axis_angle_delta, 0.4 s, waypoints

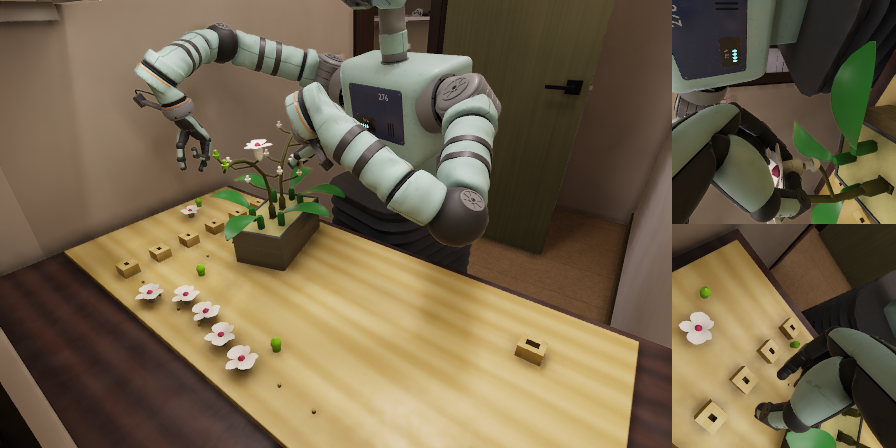R 539 -150 182, 35 18 -92, -90 -21 -38, 17, tips 13 19 105, 12 61 105, 6 36 62. L 368 36 198, 25 -61 -75, 92 39 -2, 5, tips 14 -21 90, 16 -42 91, 5 -37 54. Base. Camera 759 692 474, -52 -70 -49, -80 61 -3

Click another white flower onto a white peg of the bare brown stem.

right position: 0.0 0.0 0.0; gripper: 1.8; thumb: 0.0 0.0 0.0; index: 0.0 0.0 0.0; middle: 0.0 0.0 0.0
left position: -0.1 -0.4 -0.4; rotation: -0.04 0.11 -0.99 0.5; gripper: 0.0; thumb: -0.1 -0.2 -0.1; index: 0.1 0.5 -0.3; middle: 0.0 0.0 0.0
base: 0.0 0.0 0.0
